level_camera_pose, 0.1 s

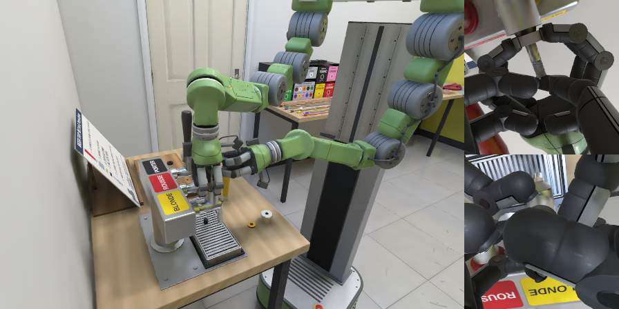R -50 381 556, 0 100 0, 31 0 -95, 24, tips 18 -20 131, 18 20 131, -18 18 130, -18 -19 130. L -32 329 564, -91 15 -39, 32 -35 -88, 0, tips 0 0 147, 18 -11 108, -18 -11 108, -18 11 108. Base. Camera 605, 2 45 89, 100 -4 0
R487595389500600500531500405024t500500500i500500500m500500500r500500500 L492582391409515461532465412000t500500500i500500500m500500500r500500500 B500500500

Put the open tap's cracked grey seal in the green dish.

R487595389500600500531500405028t500497500i500501500m500495500r500504500 L492584391409516461532466412000t503497499i500499501m500499500r500500501
